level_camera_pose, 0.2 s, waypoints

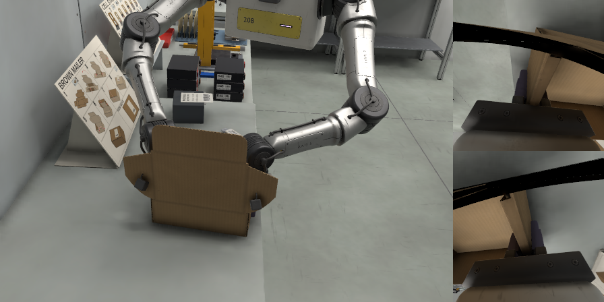R -133 723 927, 1 100 0, -99 1 17, 13. L 97 732 885, 0 100 0, -99 0 17, 9. Base. Camera 762, 3 53 85, 100 -5 0
R467681482501600500401501517013 L524683471500600500401500517009 B500500500

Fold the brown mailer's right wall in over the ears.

R467681482500600500401500517000 L525683471500600500401500517009
